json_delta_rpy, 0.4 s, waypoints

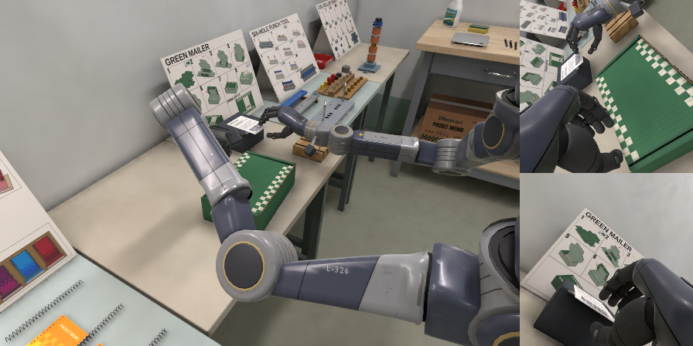R 685 -315 883, 82 -1 -57, 57 0 82, 29, tips 15 25 124, 21 70 125, 4 69 125, -12 70 122, -27 72 110. L 634 10 937, 11 1 -99, -10 100 0, 30, tips 15 -25 125, 21 -69 125, 4 -69 126, -12 -70 122, -27 -72 109. Base. Camera 211 514 1402, 42 -69 -59, -86 -52 0

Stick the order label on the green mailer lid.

{"right": {"position": {"x": 23.3, "y": -0.7, "z": -3.5}, "rotation": {"roll": 0.2, "pitch": 0.0, "yaw": -0.2}, "thumb": {"thumb_x": 0.1, "thumb_y": -0.3, "thumb_z": 0.1}, "index": {"index_x": 0.0, "index_y": 0.2, "index_z": 0.0}, "little": {"little_x": -0.1, "little_y": -0.2, "little_z": 0.0}}, "left": {"position": {"x": -0.1, "y": 0.1, "z": 0.0}, "thumb": {"thumb_x": 0.1, "thumb_y": 0.0, "thumb_z": 0.0}, "index": {"index_x": 0.0, "index_y": -0.1, "index_z": 0.0}, "middle": {"middle_x": 0.0, "middle_y": 0.8, "middle_z": -0.5}, "ring": {"ring_x": 0.0, "ring_y": 0.1, "ring_z": 0.0}, "little": {"little_x": 0.1, "little_y": -0.6, "little_z": 0.1}}}
